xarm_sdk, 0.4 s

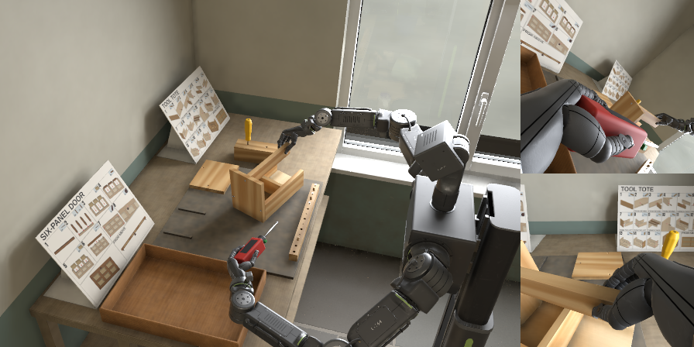R 613 -435 1018, 23 59 -77, 93 -36 0, 12, tips 13 26 104, 17 50 105, 4 51 105, -10 51 102, -23 50 92. L 575 134 1012, -30 -95 1, -95 30 -1, 33, tips 23 -16 104, 15 -64 105, 1 -60 105, -10 -56 102, -23 -59 92. Base. Camera 237 1231 2134, 22 -78 -58, -96 -28 2
right.set_servo_cartesian([612.7, -435.2, 1017.6, -179.9, -39.3, 69.0])
right.set_gripper_position(122)
right.move_thumb(13.1, 26.3, 104.2)
right.move_index(16.6, 50.2, 105.0)
right.move_middle(4.2, 50.7, 105.1)
right.move_ring(-10.0, 50.9, 102.0)
right.move_little(-23.2, 50.0, 92.4)
left.set_servo_cartesian([574.7, 133.7, 1011.7, -38.5, -89.5, 111.1])
left.set_gripper_position(353)
left.move_thumb(22.9, -16.0, 103.6)
left.move_index(15.4, -64.4, 104.9)
left.move_middle(1.4, -59.8, 105.0)
left.move_ring(-9.8, -56.0, 101.7)
left.move_little(-22.7, -59.2, 92.1)
base.move(0.0, 0.0, 0.0)

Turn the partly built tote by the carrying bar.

right.set_servo_cartesian([634.3, -382.6, 1067.8, -179.8, -24.2, 68.4])
right.set_gripper_position(4)
right.move_thumb(20.0, 69.3, 76.2)
right.move_index(16.7, 26.1, 93.1)
right.move_middle(4.2, 38.7, 99.8)
right.move_ring(-9.6, 43.7, 99.2)
right.move_little(-21.7, 45.2, 90.5)
left.set_servo_cartesian([574.8, 134.6, 1012.0, -31.7, -89.4, 104.3])
left.set_gripper_position(193)
left.move_thumb(21.1, -59.1, 82.7)
left.move_index(16.7, -39.4, 97.9)
left.move_middle(3.0, -45.7, 100.0)
left.move_ring(-8.5, -49.2, 99.7)
left.move_little(-22.7, -59.1, 92.1)
base.move(0.1, 0.0, 0.0)
